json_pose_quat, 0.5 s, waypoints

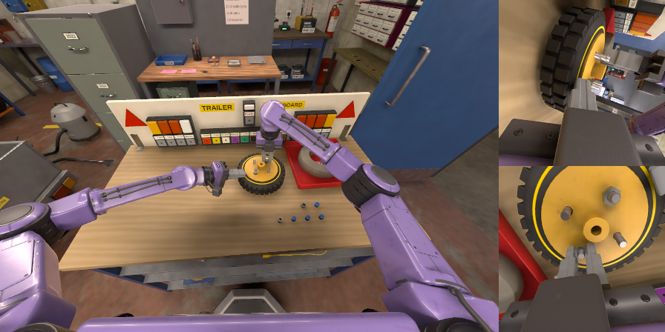R 611 -81 77, 0 0 -100, 7 100 0, 16. L 542 24 67, 38 -85 -36, 15 -33 93, 0. Base. Head -1 48. Camera 127 -1 569, 67 -1 -74, -1 -100 0
{"right": {"position": [0.611, -0.081, 0.077], "rotation": [0.000, -0.034, -0.999, 0.000], "gripper": 0.016}, "left": {"position": [0.542, 0.024, 0.067], "rotation": [0.552, 0.807, 0.171, 0.117], "gripper": 0.000}, "base": [0.000, 0.000, 0.000], "head": [-0.014, 0.839]}

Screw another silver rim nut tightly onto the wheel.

{"right": {"position": [0.607, -0.088, 0.076], "rotation": [0.000, -0.608, -0.794, 0.000], "gripper": 0.000}, "left": {"position": [0.542, 0.024, 0.061], "rotation": [0.543, 0.815, 0.168, 0.112]}}
